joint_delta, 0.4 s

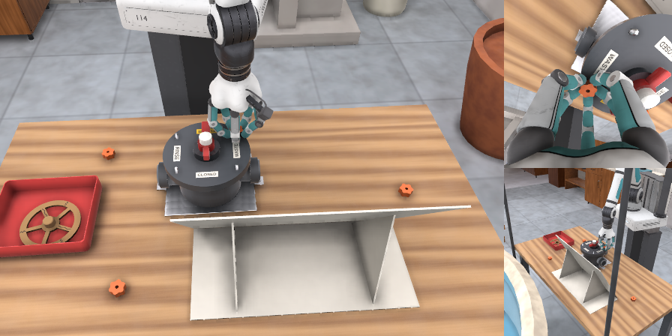R joints -34 18 134 0 27 133, 364 210 123, 0 0 -100, -15 -99 0, 21, tips 0 -18 146, 17 -5 146, 12 15 146, -11 15 146, -18 -6 146. Torso joints 726. Camera 969 345 724, -64 -11 -76, -17 99 1

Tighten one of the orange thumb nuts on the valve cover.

R499496500500504654502t500499500i501500500m500501500r499501500l499500500
